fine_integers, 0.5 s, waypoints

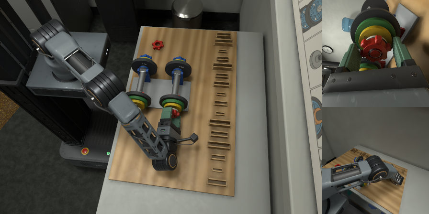R 500 -157 95, 4 100 0, 40 -2 -91, 67. Base. Camera 575 -585 1006, -12 45 -89, 99 12 -7
50021,-15738,9473,-15565,-2958,-3574,6716,0,0,0

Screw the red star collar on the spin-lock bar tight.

50015,-15737,9504,-12764,-11175,-11720,6716,0,0,-4
